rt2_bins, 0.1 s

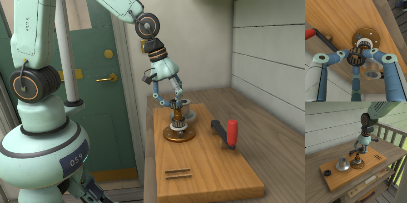R 429 121 185, 25 6 -97, -66 74 -12, 37, tips 0 -26 146, 22 13 146, -25 15 146. Camera 587 -465 414, -36 87 -34, 93 34 -11

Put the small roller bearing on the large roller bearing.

0 128 135 127 128 133 130 214 128 128 128 128 128 128 128 128 128
